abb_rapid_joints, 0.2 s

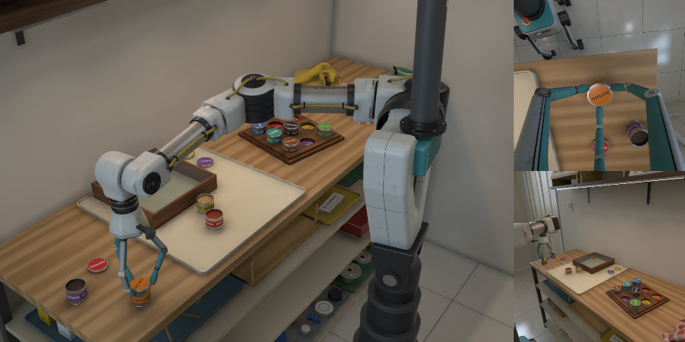R joints 93 -15 -100 67 99 -79 37, 526 275 52, -10 5 -99, 72 70 -4, 47, tips 0 -28 199, 26 16 199, -26 16 199. Torso joints 306. Base. Camera -211 1107 1047, 39 -75 -54, -89 -46 0
MoveAbsJ [93.3,-14.9,-99.5,67.1,99.1,-79.1,36.5], vmax, fine, tool0;
g_MoveTo 46.6;
Set_thumb [0.0,-28.1,198.5];
Set_index [25.7,15.9,199.4];
Set_middle [-26.4,15.9,199.0];
Set_torso [305.7];
Set_base [0.0,0.0,0.0];

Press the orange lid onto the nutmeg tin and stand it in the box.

MoveAbsJ [94.1,-14.2,-101.1,71.4,96.6,-77.3,40.4], vmax, fine, tool0;
g_MoveTo 32.0;
Set_thumb [0.0,-12.7,195.1];
Set_index [3.8,4.3,192.4];
Set_middle [-4.5,4.6,192.1];
Set_base [0.1,-0.2,0.0];
